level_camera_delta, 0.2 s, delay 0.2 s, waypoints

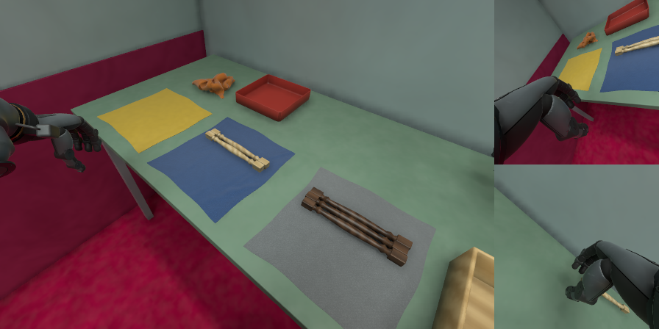R 617 394 394, 8 99 12, 57 -15 81, 37, tips 17 20 123, 26 74 125, 6 74 124, -15 74 121. L -358 352 370, 0 100 4, 2 4 -100, 44, tips 17 -17 123, 26 -77 124, 6 -77 125, -15 -77 121. Base. Head 3 46. Camera 493, 0 72 70, 100 0 0

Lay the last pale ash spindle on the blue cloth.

R593508481498499501499t500500500i500500500m500500500r500500500 L500500500500498500500t500500500i500500500r500500500 B500500500
